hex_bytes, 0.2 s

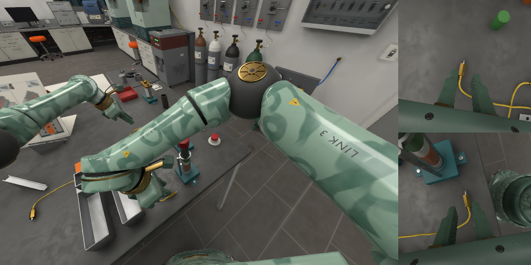R -107 418 165, 28 94 20, 58 0 -82, 24. L -332 416 491, 36 90 24, 57 -1 -82, 22. Base. Camera 494, 0 71 70, 100 0 0

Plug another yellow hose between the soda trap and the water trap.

7FF8018098068037E7C86800800800800800800CCC800800800
